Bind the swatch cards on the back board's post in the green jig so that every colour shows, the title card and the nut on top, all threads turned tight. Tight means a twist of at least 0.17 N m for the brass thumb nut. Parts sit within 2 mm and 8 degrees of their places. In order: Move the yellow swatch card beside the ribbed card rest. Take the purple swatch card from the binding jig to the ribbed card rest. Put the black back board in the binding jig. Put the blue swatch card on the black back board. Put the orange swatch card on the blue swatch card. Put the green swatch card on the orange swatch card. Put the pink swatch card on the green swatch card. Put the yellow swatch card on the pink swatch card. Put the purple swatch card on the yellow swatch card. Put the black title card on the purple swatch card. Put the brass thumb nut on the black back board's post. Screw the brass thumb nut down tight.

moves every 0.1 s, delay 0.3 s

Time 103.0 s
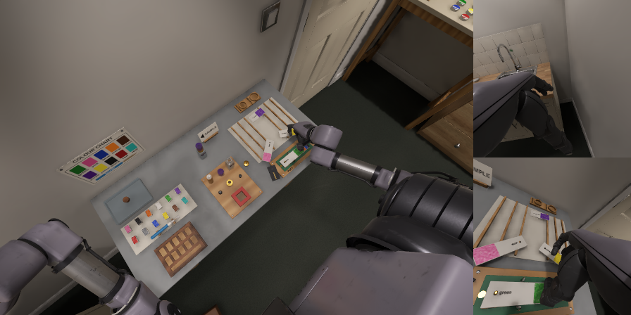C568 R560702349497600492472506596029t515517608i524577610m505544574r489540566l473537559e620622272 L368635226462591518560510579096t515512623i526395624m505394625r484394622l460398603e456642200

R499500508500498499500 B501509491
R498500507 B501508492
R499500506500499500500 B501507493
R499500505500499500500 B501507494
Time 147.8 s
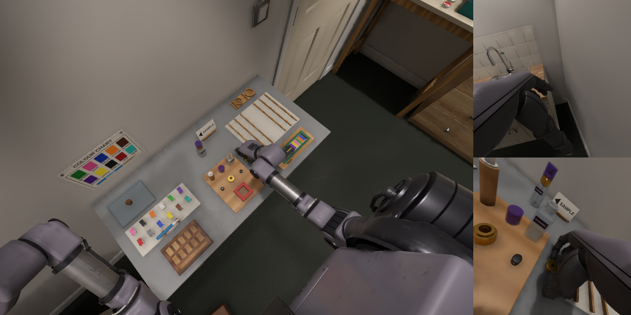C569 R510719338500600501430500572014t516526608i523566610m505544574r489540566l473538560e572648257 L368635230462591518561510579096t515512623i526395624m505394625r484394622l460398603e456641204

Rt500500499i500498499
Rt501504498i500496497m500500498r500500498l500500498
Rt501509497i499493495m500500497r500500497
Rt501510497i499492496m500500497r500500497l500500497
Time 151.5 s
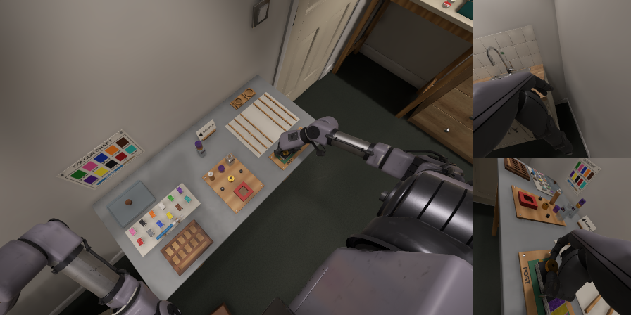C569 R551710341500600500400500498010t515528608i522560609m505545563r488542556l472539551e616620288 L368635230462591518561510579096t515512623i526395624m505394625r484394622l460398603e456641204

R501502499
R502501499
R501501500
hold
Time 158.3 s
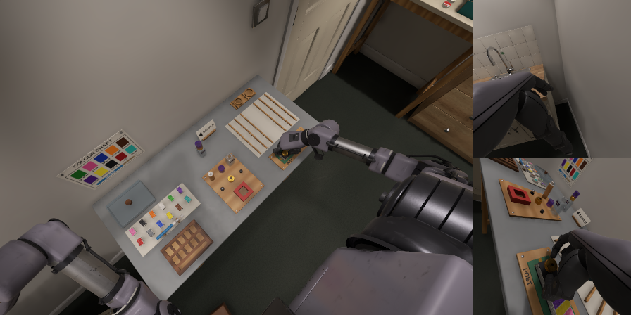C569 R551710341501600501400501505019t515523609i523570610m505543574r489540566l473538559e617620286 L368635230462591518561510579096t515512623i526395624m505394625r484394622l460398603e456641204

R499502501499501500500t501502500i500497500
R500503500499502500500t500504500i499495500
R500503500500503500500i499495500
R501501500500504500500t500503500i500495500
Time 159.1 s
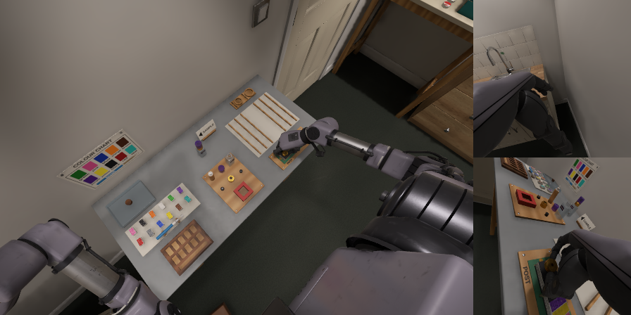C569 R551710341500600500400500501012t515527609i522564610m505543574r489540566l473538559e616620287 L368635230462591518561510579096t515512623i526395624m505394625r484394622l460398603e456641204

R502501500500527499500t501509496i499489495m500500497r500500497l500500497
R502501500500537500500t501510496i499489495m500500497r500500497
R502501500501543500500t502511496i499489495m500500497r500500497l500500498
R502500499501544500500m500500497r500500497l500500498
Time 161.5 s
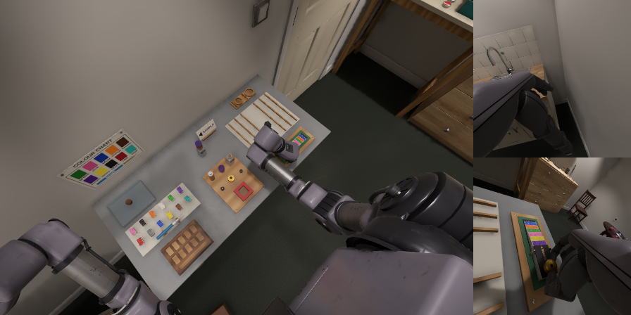C569 R552710339500600501600500499009t513528608i522560608m505545563r488543556l472540551e567648270 L367635230462591518561510579096t515512623i526395624m505394625r484394622l460398603e456641204

hold
R501500501499499500500t504509497i500493498
R501500502498497500500t501503499i500497499
R501500502498497500500t500499500i500500499
R501500502499497500500i500500499
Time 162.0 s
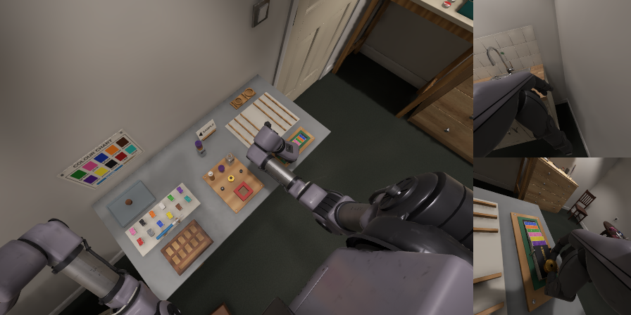C569 R552710339500600502600500499009t513528608i522560608m505545563r488543556l472540551e567648269 L367635230462591518561510579096t515512623i526395624m505394625r484394622l460398603e456641204

R501500502499496500500t501499500i500500499
R501500501499495500500t501499500i500501500
R501500501500490500500t501497499i500503500
R501499501500482500500t502494500i501508501m500499503r500499503l500499502
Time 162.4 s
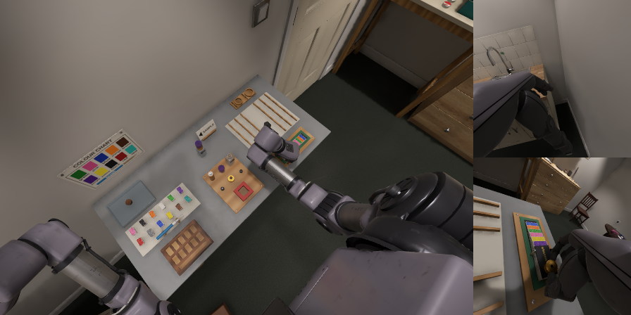C569 R552710339500600501600500503011t513526608i522561609m505545563r488543556l472540551e567648269 L367635230462591518561510579096t515512623i526395624m505394625r484394622l460398603e456641204

R502499501499466500500m500499506r500498506l500499504
R501499501499450501500t502498500m500500506r500497506l500499504
R501500500500441500500t501502500i500501500m500500506r500499506l500499505
R501500501501439500500m500500506r500500504l500499504
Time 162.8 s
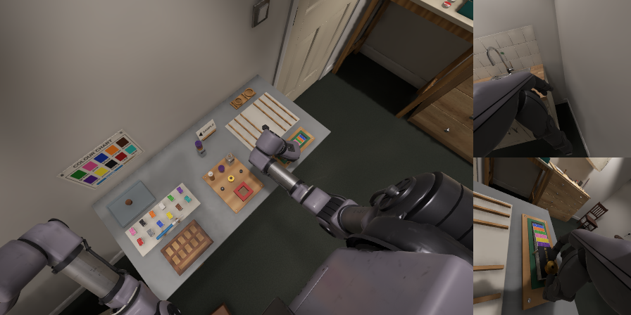C569 R552710339500600500598499522019t514522608i523567609m505544564r488542557l472539552e569648266 L368635230462591518561510579096t515512623i526395624m505394625r484394622l460398603e456641204

R500500502501438501500t500502500r500500503l500499504
R500499502500440501500r500500502
R500499502500439501500
R499499502500440501500
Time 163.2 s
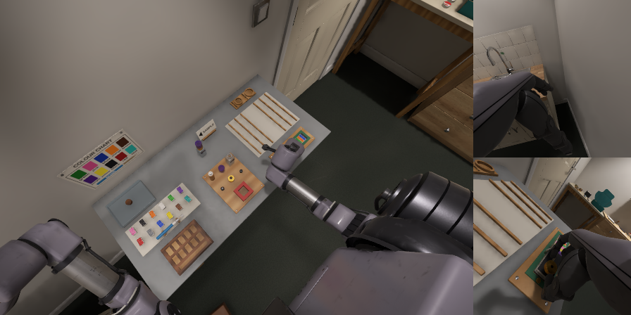C569 R553710340501600500552500585019t515522608i523569609m505544573r489540564l473538558e584645255 L367635230462591518561510579096t515512623i526395624m505394625r484394622l460398603e456641204

R499500501500443501500
R499500501500447501500
R499499501500450501500
R499499502500454501500
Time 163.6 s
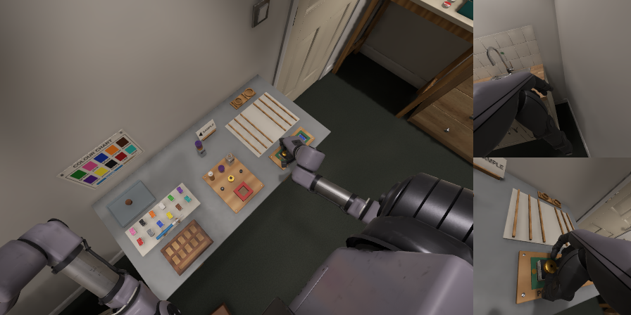C569 R552710341501600500470501595018t515523608i523569609m505544574r489540566l473538559e606636256 L368635230462591518561510579096t515512623i526395624m505394625r484394622l460398603e456641204

R499500501499455501500
R498500501499455500500
R498499500499454500500
R497498499499461501500
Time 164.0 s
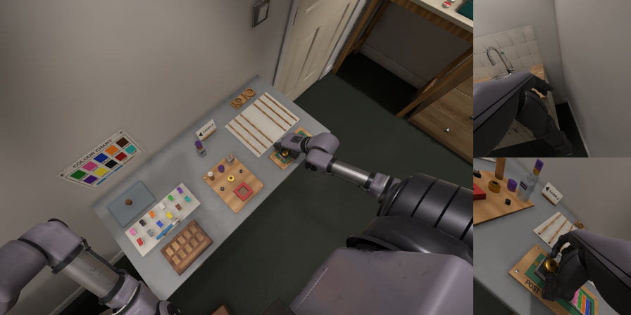C569 R552710341501600501417500555018t515523608i523569609m505544574r489540566l473538559e617626270 L368635230462591518561510579096t515512623i526395624m505394625r484394622l460398603e456641204

R498497499499476502500
R499498500
hold
R499500500499500500500
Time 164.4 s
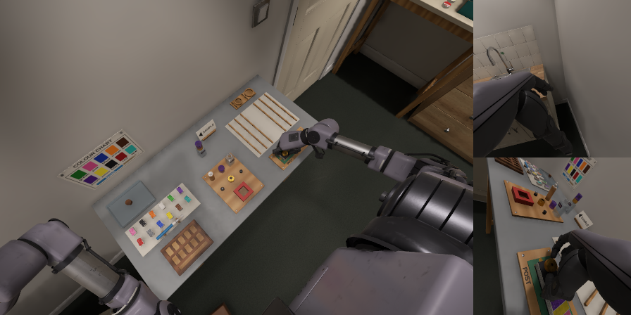C569 R551710341500600501400500501018t515523608i523569609m505544574r489540566l473538559e617620286 L367635230462591518561510579096t515512623i526395624m505394625r484394622l460398603e456641204

hold
hold
R500501500500501500500t500502500i500497500
R501502500500502500500t500504500i499495500
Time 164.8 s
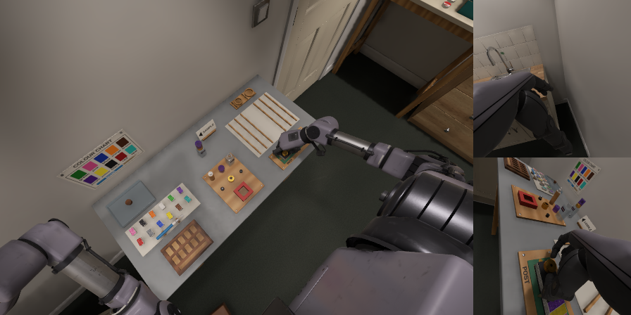C569 R551710341500600500400500498018t515523608i523569609m505544574r489540566l473538559e616620288 L368635230462591518561510579096t515512623i526395624m505394625r484394622l460398603e456641204

R501502500500503500500t500504500
R501501500500503500500t500503500i499495500
R500500500500504500500t500502500i500500501
R500500500500505500500t500502500i500501500
R500500500500510500500t500500499i500497498
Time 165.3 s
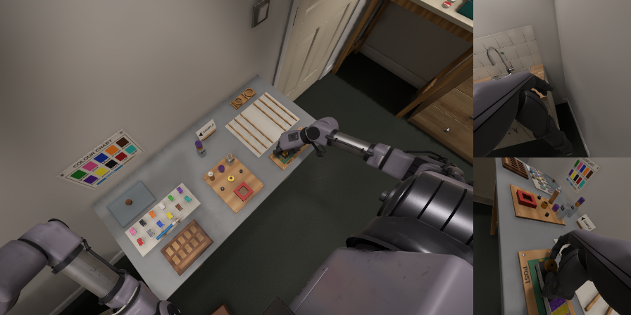C569 R551710341500600500400500500014t515526608i523566609m505544574r489540566l473538559e616620287 L367635230462591518561510579096t515512623i526395624m505394625r484394622l460398603e456641204

R500501500500516500500t501504498i500492496m500500498r500500498l500500498
R501502500500527499500t501509496i499489495m500500497r500500497
R502501500500537499500m500500497r500500497l500500497
R502500500500542500500t501511496i499490496m500500497r500500497
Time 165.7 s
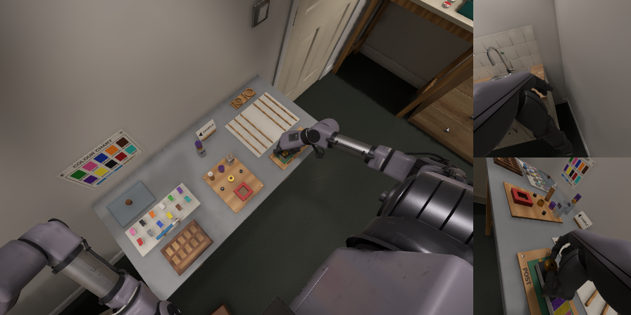C569 R551710341500600500400500509011t515528608i522565610m505544574r489540566l473538559e617620286 L368635230462591518561510579096t515512623i526395624m505394625r484394622l460398603e456641204

R502500500501544500500m500500497r500500497l500500498
R501500500501545500500t502510497i499489496m500500497r500500497l500500498
R502501499501549500500m500500497r500500497l500500498
R502501499501552500500
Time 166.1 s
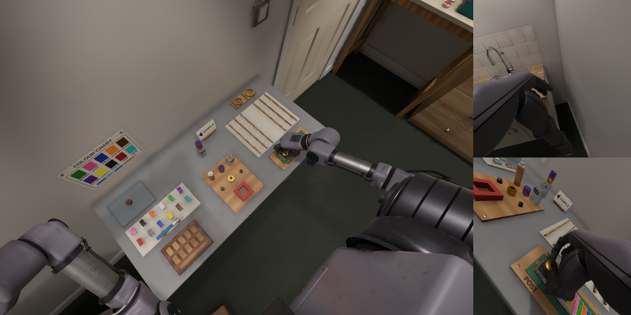C569 R552710341500600499415501553009t515529607i522562609m505544570r489540562l473538556e618624274 L368635230462591518561510579096t515512623i526395624m505394625r484394622l460398603e456641204

R502502499500552499500t503511496m500500497r500501497l500501498
R501501499500552499500
R501501499500553499500m500500497l500501498
R501502499500553499500m500501498r500501499
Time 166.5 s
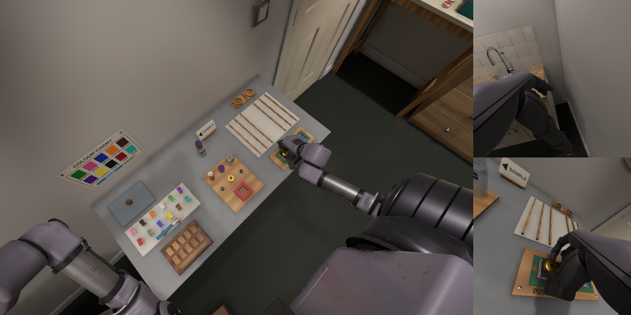C569 R552710341500600500467500594009t514529608i522562609m505544567r489540559l473538554e609634258 L368635230462591518561510579096t515512623i526395624m505394625r484394622l460398603e456641204

R500501499500554499500
R500501499500554499500t503511496r500502499l500501499
R500501499499553499500
R499501499499553499500
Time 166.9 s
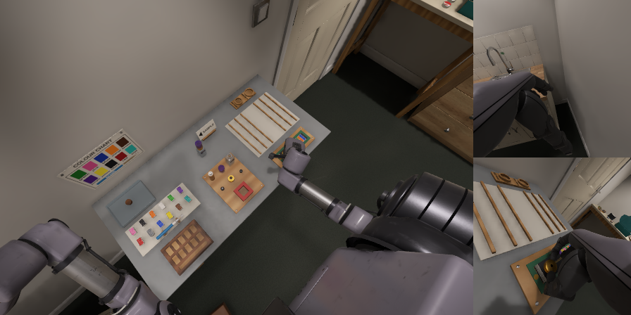C569 R553710340499600500538500593010t514528608i522561609m505544563r488541556l473539552e592643253 L367635230462591518561510579096t515512623i526395624m505394625r484394622l460398603e456641204

R499501500498554500500
R499501500498547500500
R499500501498529499500
R500500501499510499500
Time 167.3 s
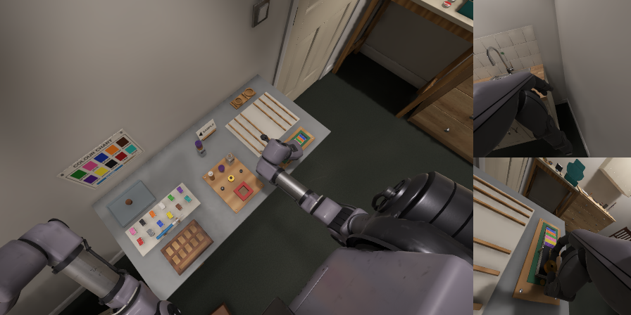C569 R552710339500600501591500542010t514528608i522561609m505545563r488543555l472540551e574648261 L367635230462591518561510579096t515512623i526395624m505394625r484394622l460398603e456641204

Rt504512495
hold
R500500501500500500500
hold
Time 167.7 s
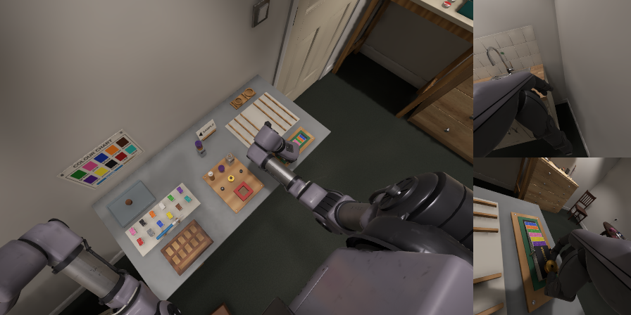C569 R552710339500600501600500499010t513528608i522561609m505545563r488543555l472540551e567648270 L367635230462591518561510579096t515512623i526395624m505394625r484394622l460398603e456641204

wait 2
R501500501499499500500t503509497i499493497
R501500502498497501500t501503499i500497499
R501500502498497501500t500499500i500501500
R501501502499497500500
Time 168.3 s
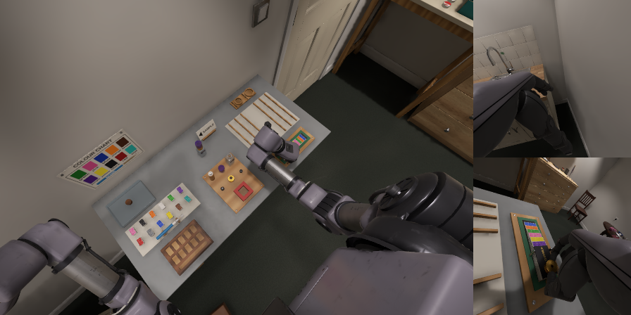C569 R552710339501600502600499499010t513528608i522561609m505545563r488543555l472540551e567648269 L367635230462591518561510579096t515512623i526395624m505394625r484394622l460398603e456641204

R501501501499496500500i500501500
R501500500499495500500t501499500i500501500
R501499500499490500500t501497500i500503500
R501499500500482500500t502494500i501507500m500499503r500499503l500499502
